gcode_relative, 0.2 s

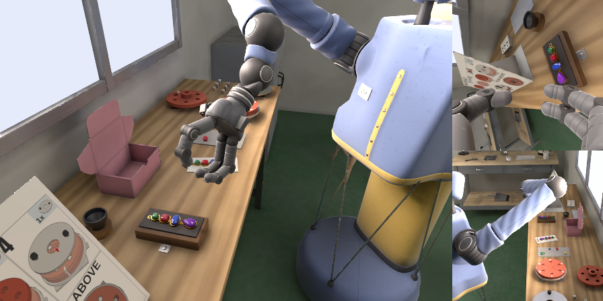R 813 219 990, 68 42 -60, -55 -24 -80, 45, tips 0 -35 159, 15 33 160, -15 33 160. Base. Camera 912 733 1361, -27 -81 -52, -95 32 0

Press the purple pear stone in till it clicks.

M2
